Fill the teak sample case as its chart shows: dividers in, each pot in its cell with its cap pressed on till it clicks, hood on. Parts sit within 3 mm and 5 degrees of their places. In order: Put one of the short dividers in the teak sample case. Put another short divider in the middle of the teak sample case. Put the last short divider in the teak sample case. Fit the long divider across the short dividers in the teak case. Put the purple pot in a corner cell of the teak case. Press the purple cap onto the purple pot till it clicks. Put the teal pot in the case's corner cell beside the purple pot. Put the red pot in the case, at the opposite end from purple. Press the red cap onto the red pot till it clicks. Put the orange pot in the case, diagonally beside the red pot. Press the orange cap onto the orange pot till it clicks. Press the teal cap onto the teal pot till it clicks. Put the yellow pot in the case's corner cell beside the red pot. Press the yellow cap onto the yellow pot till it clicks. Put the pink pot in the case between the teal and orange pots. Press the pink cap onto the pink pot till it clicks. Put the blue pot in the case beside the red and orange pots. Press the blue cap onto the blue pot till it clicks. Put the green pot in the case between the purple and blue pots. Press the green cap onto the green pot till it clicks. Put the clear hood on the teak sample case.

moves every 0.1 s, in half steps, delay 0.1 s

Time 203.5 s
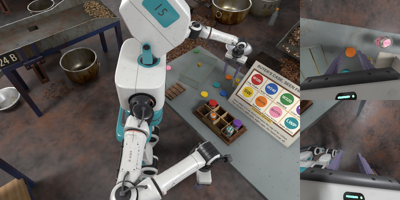C551 R542736327500600500495500400057e475673293 L628770519500600500581500442064e556685529

L504530500
L502534498
L500528498
L500516500
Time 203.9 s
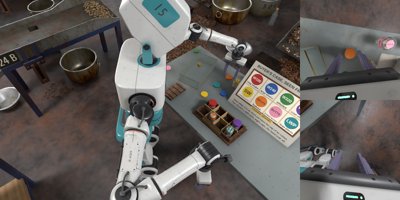C551 R542736327500600500495500400057e475673293 L629775519499600500581500442064e557688527

hold
hold
L500500500500500500472
hold
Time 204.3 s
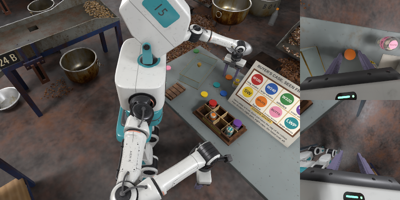C551 R542736327500600500495500400057e475673293 L629777519500600500581500442064e557689527

hold
hold
hold
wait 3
L500478500
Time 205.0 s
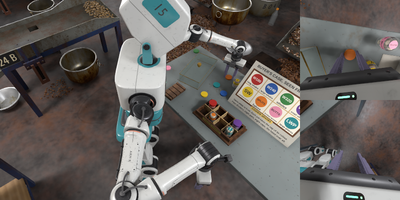C551 R542736327500600500495500400057e475673293 L629777519500600500581500442045e557689527

L500454500
L500426498
L498408494
L493396489
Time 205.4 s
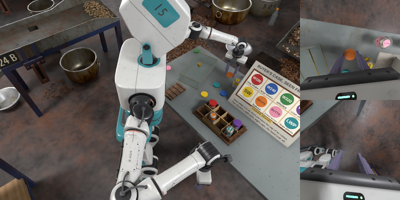C551 R542736327500600500495500400057e475673293 L629768519500600500581500442045e556684530

L489394483
L486396471
L481400459
L472412444
